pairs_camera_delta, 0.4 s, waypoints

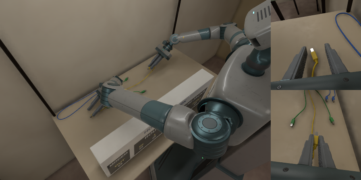R 116 -177 1271, -64 72 27, -52 -67 53, 12. L -291 144 1117, -65 76 10, -63 -60 49, 47. Base. Camera 997, 0 -63 -78

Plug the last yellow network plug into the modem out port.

R: position x=+0 y=+0 z=+0 grip=-12 | L: position x=+5 y=+3 z=+2 rotation rx=-0.1 ry=+0.5 rz=+0.6 grip=-19 | base forward=+0 left=+0 turn_left=+0.0
